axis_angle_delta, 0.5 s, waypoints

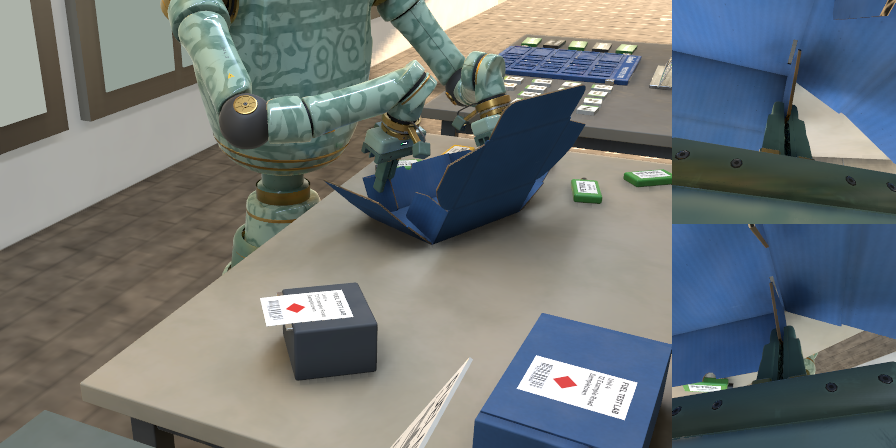R 376 -46 76, -31 0 -95, -3 -100 1, 2. L 506 189 75, 48 -2 -88, 4 100 0, 2. Base. Camera 1364 -1011 589, -70 60 -40, 65 76 0

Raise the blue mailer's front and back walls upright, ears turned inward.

right position: 0.5 0.0 -0.2; rotation: 0.27 0.63 -0.73 1.2; gripper: 0.0
left position: -0.5 -0.2 -0.5; rotation: -0.16 0.91 -0.39 1.6; gripper: 0.0
base: 0.0 0.0 0.0
